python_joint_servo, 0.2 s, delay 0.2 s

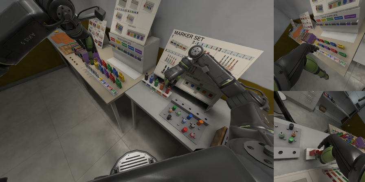R joints 54 57 -39 87 105 -96 -70, 451 -308 103, 1 0 -100, -9 100 0, 12, tips 15 28 124, 15 65 125, 6 44 67, -10 41 58, -21 39 53. L joints 100 28 -70 90 -114 96 -123, 555 98 300, 0 0 -100, -100 0 0, 96, tips 15 12 123, 21 -106 124, 4 -106 125, -13 -107 122, -28 -104 102. Torso joints 377. Base. Camera 99 -18 523, 64 -14 -75, -21 -98 0
right.servo_j([0.943, 0.992, -0.682, 1.512, 1.831, -1.676, -1.215])
right.gripper.move(0.012)
right.move_thumb(0.015, 0.028, 0.124)
right.move_index(0.015, 0.065, 0.125)
right.move_middle(0.006, 0.044, 0.067)
right.move_ring(-0.010, 0.041, 0.058)
right.move_little(-0.021, 0.039, 0.053)
left.servo_j([1.750, 0.483, -1.225, 1.577, -1.983, 1.680, -2.143])
left.gripper.move(0.096)
left.move_thumb(0.015, 0.012, 0.123)
left.move_index(0.021, -0.106, 0.124)
left.move_middle(0.004, -0.106, 0.125)
left.move_ring(-0.013, -0.107, 0.122)
left.move_little(-0.028, -0.104, 0.102)
torso.move(0.377)
base.move(0.000, 0.000, 0.000)

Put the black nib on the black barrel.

right.servo_j([0.947, 1.040, -0.652, 1.581, 1.874, -1.697, -1.167])
right.gripper.move(0.013)
right.move_thumb(0.015, 0.027, 0.124)
right.move_index(0.015, 0.066, 0.125)
right.move_middle(0.007, 0.044, 0.073)
right.move_ring(-0.010, 0.040, 0.063)
right.move_little(-0.021, 0.039, 0.057)
left.servo_j([1.750, 0.484, -1.225, 1.579, -1.983, 1.681, -2.142])
